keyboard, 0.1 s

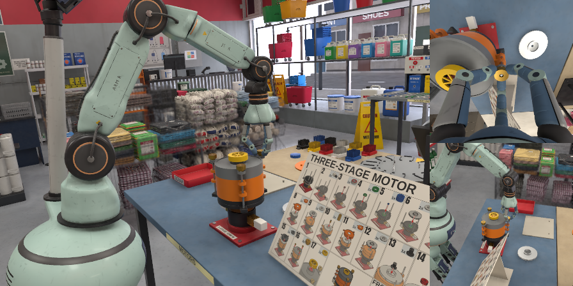R 122 287 1032, 0 100 0, 99 0 -11, 19, tips 0 -18 146, 16 8 146, -15 9 146. Base. Camera 1327, -2 24 97, 100 8 0

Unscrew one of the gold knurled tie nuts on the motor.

> q12 x15 middle -1 -1 1
